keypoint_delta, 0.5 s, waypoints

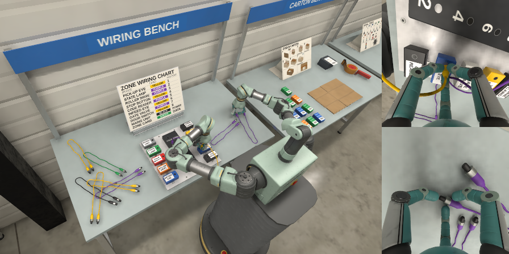R 462 1326 1245, 0 100 0, 33 0 -94, 29, tips 0 -23 132, 20 11 133, -19 11 133. L 181 1262 875, 0 100 1, -99 0 17, 8, tips 0 12 145, 10 -5 145, -11 -7 145. Base. Camera 1332, 7 77 63, 100 -9 0

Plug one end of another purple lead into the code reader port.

R499505500503500495499500507t500506500i496498500m504497500 L500509500508499498493499501t500484491i481511487m519512488 B500500500
